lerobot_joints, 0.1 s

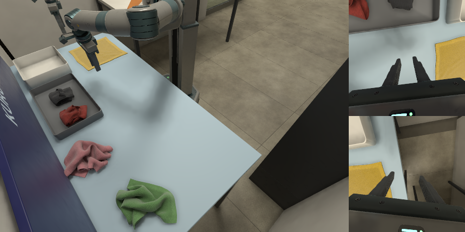R joints 91 43 -85 95 91 -95 54, 644 -265 108, 1 -1 -100, -4 -100 1, 79. L joints 117 52 -117 115 108 -73 72, 535 263 124, -2 -13 -99, 26 -96 12, 37. Torso joints 613. Base. Camera 531 1199 765, -27 -56 -79, -90 44 0
{"right_j1.pos": 91.1, "right_j2.pos": 42.9, "right_j3.pos": -85.4, "right_j4.pos": 94.9, "right_j5.pos": 90.6, "right_j6.pos": -95.2, "right_j7.pos": 54.3, "right_grip.pos": 61, "left_j1.pos": 116.8, "left_j2.pos": 52.0, "left_j3.pos": -117.2, "left_j4.pos": 115.1, "left_j5.pos": 107.5, "left_j6.pos": -72.7, "left_j7.pos": 71.7, "left_grip.pos": 29, "t1.pos": 613.0, "forward.pos": 0.0, "left.pos": 0.0, "turn_left.pos": 0.0}

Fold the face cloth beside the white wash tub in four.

{"right_j1.pos": 90.8, "right_j2.pos": 45.9, "right_j3.pos": -85.3, "right_j4.pos": 106.5, "right_j5.pos": 91.9, "right_j6.pos": -95.0, "right_j7.pos": 59.0, "right_grip.pos": 56, "left_j1.pos": 114.8, "left_j2.pos": 43.0, "left_j3.pos": -116.0, "left_j4.pos": 112.8, "left_j5.pos": 107.3, "left_j6.pos": -70.1, "left_j7.pos": 77.9, "left_grip.pos": 29, "t1.pos": 613.6, "forward.pos": 0.0, "left.pos": -0.1, "turn_left.pos": 0.0}
